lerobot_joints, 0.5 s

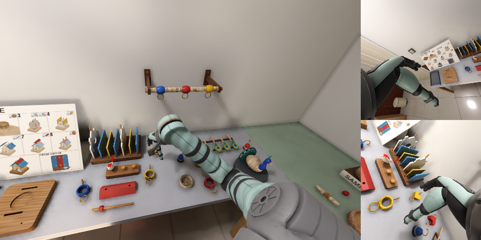R joints 26 36 -5 125 71 -127 75, 469 -272 150, 1 -3 -100, 100 -5 1, 80, tips 12 -7 104, 18 85 106, 3 87 106. L joints 146 72 -76 86 157 -135 100, 392 201 634, 0 0 -100, -100 0 0, 81, tips 13 10 103, 18 -89 104, 3 -89 105. Torso joints 257. Base. Head -41 31. Camera 119 -60 600, 58 -57 -58, -66 -75 7
{"right_j1.pos": 26.1, "right_j2.pos": 36.3, "right_j3.pos": -5.1, "right_j4.pos": 125.3, "right_j5.pos": 70.6, "right_j6.pos": -126.7, "right_j7.pos": 75.5, "right_grip.pos": 99, "right_thumb_x.pos": 12.5, "right_thumb_y.pos": -6.6, "right_thumb_z.pos": 104.4, "right_index_x.pos": 17.8, "right_index_y.pos": 84.9, "right_index_z.pos": 105.6, "right_middle_x.pos": 3.4, "right_middle_y.pos": 87.2, "right_middle_z.pos": 105.5, "left_j1.pos": 146.1, "left_j2.pos": 72.1, "left_j3.pos": -76.0, "left_j4.pos": 86.2, "left_j5.pos": 156.9, "left_j6.pos": -135.4, "left_j7.pos": 99.6, "left_grip.pos": 100, "left_thumb_x.pos": 12.7, "left_thumb_y.pos": 10.3, "left_thumb_z.pos": 103.3, "left_index_x.pos": 17.8, "left_index_y.pos": -89.0, "left_index_z.pos": 104.3, "left_middle_x.pos": 3.4, "left_middle_y.pos": -89.5, "left_middle_z.pos": 105.3, "t1.pos": 257.3, "forward.pos": 0.0, "left.pos": 0.0, "turn_left.pos": 0.0, "pan.pos": -41.3, "tilt.pos": 30.9}

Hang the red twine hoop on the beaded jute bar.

{"right_j1.pos": 12.1, "right_j2.pos": 31.5, "right_j3.pos": -11.5, "right_j4.pos": 131.9, "right_j5.pos": 37.4, "right_j6.pos": -130.9, "right_j7.pos": 88.2, "right_grip.pos": 100, "right_thumb_x.pos": 12.6, "right_thumb_y.pos": -7.9, "right_thumb_z.pos": 104.2, "right_index_x.pos": 17.8, "right_index_y.pos": 86.8, "right_index_z.pos": 105.4, "right_middle_x.pos": 3.4, "right_middle_y.pos": 87.1, "right_middle_z.pos": 105.8, "left_j1.pos": 146.0, "left_j2.pos": 72.1, "left_j3.pos": -76.0, "left_j4.pos": 86.1, "left_j5.pos": 156.9, "left_j6.pos": -135.4, "left_j7.pos": 99.6, "left_grip.pos": 100, "left_thumb_x.pos": 12.7, "left_thumb_y.pos": 10.3, "left_thumb_z.pos": 103.3, "left_index_x.pos": 17.8, "left_index_y.pos": -89.0, "left_index_z.pos": 104.3, "left_middle_x.pos": 3.4, "left_middle_y.pos": -89.5, "left_middle_z.pos": 105.3, "t1.pos": 257.3, "forward.pos": 0.0, "left.pos": 0.0, "turn_left.pos": 0.0, "pan.pos": -41.2, "tilt.pos": 30.9}
